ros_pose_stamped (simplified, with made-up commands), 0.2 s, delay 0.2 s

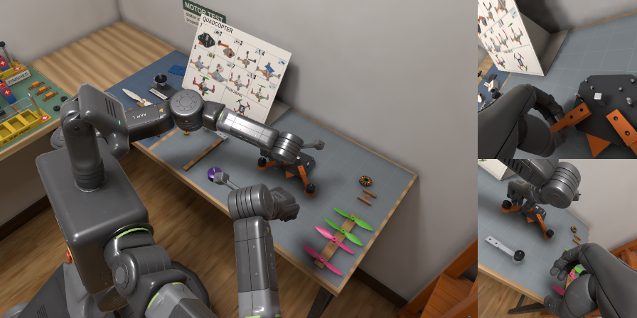R 380 -261 167, 0 0 -100, 98 22 0, 31, tips 15 24 124, 24 70 125, 7 70 125, -10 40 66, -21 39 60. L 578 -40 33, -2 3 -100, -41 -91 -2, 8, tips 15 -36 123, 24 -60 125, 5 -60 124, -10 -43 56, -22 -42 51. Base. Camera 50 -599 935, 37 54 -76, 82 -57 0
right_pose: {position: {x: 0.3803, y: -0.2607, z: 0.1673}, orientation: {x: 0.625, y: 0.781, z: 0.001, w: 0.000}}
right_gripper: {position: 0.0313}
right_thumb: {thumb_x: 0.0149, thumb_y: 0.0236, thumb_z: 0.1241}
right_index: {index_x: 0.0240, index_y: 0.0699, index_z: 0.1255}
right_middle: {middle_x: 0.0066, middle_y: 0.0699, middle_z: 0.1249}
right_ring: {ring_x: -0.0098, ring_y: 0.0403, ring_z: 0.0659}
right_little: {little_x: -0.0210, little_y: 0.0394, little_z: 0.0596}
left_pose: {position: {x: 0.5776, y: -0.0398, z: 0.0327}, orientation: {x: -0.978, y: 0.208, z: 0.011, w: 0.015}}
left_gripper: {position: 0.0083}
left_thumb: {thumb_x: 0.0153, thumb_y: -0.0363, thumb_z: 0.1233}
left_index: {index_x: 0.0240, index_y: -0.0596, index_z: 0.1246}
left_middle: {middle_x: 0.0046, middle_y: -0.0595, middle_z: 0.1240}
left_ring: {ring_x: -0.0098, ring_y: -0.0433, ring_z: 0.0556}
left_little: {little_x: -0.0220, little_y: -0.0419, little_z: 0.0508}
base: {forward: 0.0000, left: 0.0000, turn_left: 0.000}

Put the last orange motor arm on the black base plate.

right_pose: {position: {x: 0.3804, y: -0.2607, z: 0.1672}, orientation: {x: 0.625, y: 0.781, z: 0.001, w: 0.001}}
right_gripper: {position: 0.0315}
right_thumb: {thumb_x: 0.0152, thumb_y: 0.0238, thumb_z: 0.1242}
right_middle: {middle_x: 0.0065, middle_y: 0.0698, middle_z: 0.1250}
right_little: {little_x: -0.0212, little_y: 0.0395, little_z: 0.0591}
left_pose: {position: {x: 0.5787, y: -0.0394, z: 0.0301}, orientation: {x: -0.978, y: 0.208, z: 0.011, w: 0.015}}
left_gripper: {position: 0.0000}
left_thumb: {thumb_x: 0.0176, thumb_y: -0.0603, thumb_z: 0.1132}
left_index: {index_x: 0.0214, index_y: -0.0479, index_z: 0.1201}
left_middle: {middle_x: 0.0056, middle_y: -0.0469, middle_z: 0.1173}
left_ring: {ring_x: -0.0098, ring_y: -0.0436, ring_z: 0.0554}
left_little: {little_x: -0.0215, little_y: -0.0412, little_z: 0.0510}
base: {forward: 0.0001, left: 0.0000, turn_left: 0.000}
